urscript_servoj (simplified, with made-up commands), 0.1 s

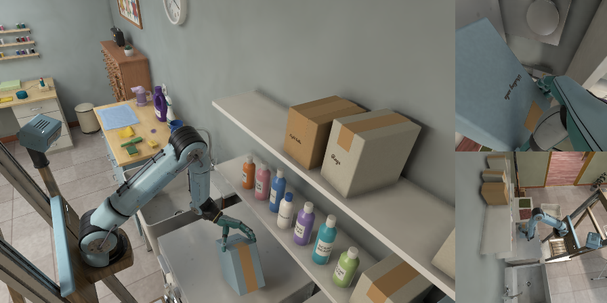R joints 10 46 16 131 -116 73 98, 655 -213 243, -16 -85 -51, 99 -16 -4, 96, tips 16 -18 120, 22 111 120, 5 110 124, -11 109 121, -28 105 101. Torso joints 857. Camera 231 -831 1247, 42 70 -57, 86 -51 0
servoj([0.1689, 0.8078, 0.2854, 2.2858, -2.0304, 1.2729, 1.7100])
rq_move(0)
set_thumb([0.016, -0.018, 0.120])
set_index([0.022, 0.111, 0.120])
set_middle([0.005, 0.110, 0.124])
set_ring([-0.011, 0.109, 0.121])
set_little([-0.028, 0.105, 0.101])
set_torso([0.857])

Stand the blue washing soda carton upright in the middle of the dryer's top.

servoj([0.0504, 0.8841, 0.2825, 2.2308, -1.9292, 1.4033, 1.6717])
set_thumb([0.008, 0.000, 0.123])
set_index([0.022, 0.102, 0.123])
set_middle([0.004, 0.096, 0.126])
set_ring([-0.011, 0.100, 0.124])
set_little([-0.028, 0.105, 0.102])
